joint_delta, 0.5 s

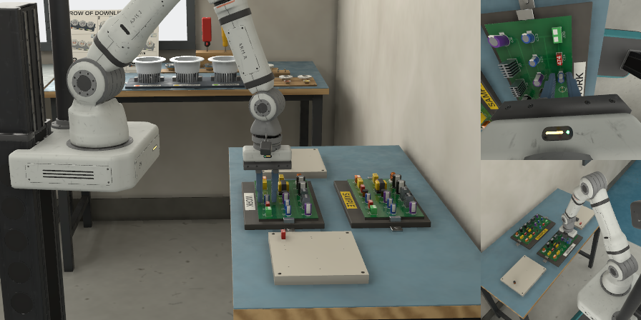R joints 12 37 122 0 21 69, 489 -89 39, 0 0 -100, -99 -16 0, 21. Torso joints 546. Base. Camera 670 -1866 680, -13 95 -29, 99 13 -1

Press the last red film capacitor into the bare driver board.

R504468501501532496497 B500500500
